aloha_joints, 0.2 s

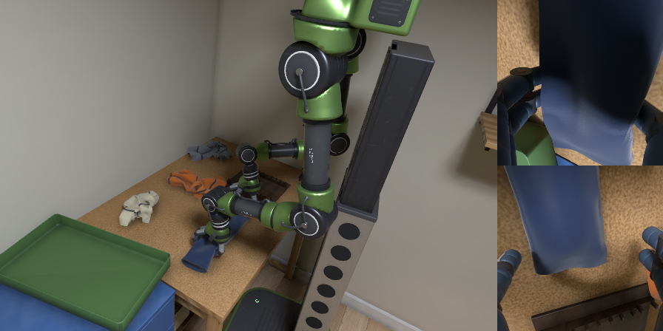R joints -31 -17 101 17 -101 39, 302 -70 83, 29 2 -96, 95 -14 28, 115, tips 0 -67 145, 12 65 147, -12 65 147. L joints -13 -20 95 1 -90 5, 330 166 35, 41 -5 -91, -90 12 -42, 49, tips 0 34 146, 12 -32 147, -12 -31 147. Torso joints 816. Base. Camera -36 956 939, 25 -81 -52, -92 -37 13
[-0.229, -0.353, 1.659, 0.023, -1.572, 0.094, 0.39, 0.000, 0.034, 0.146, 0.012, -0.032, 0.147, -0.012, -0.031, 0.147, -0.548, -0.296, 1.767, 0.300, -1.759, 0.675, 0.91, 0.000, -0.067, 0.145, 0.012, 0.065, 0.147, -0.012, 0.065, 0.147, 0.816, 0.000, 0.000, 0.000]

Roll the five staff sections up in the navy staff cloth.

[-0.228, -0.352, 1.658, 0.023, -1.573, 0.093, 0.36, 0.000, 0.033, 0.146, 0.012, -0.031, 0.146, -0.012, -0.029, 0.146, -0.622, -0.159, 1.567, 0.345, -1.780, 0.765, 0.91, 0.000, -0.067, 0.145, 0.012, 0.066, 0.146, -0.012, 0.065, 0.147, 0.816, 0.000, 0.000, 0.000]
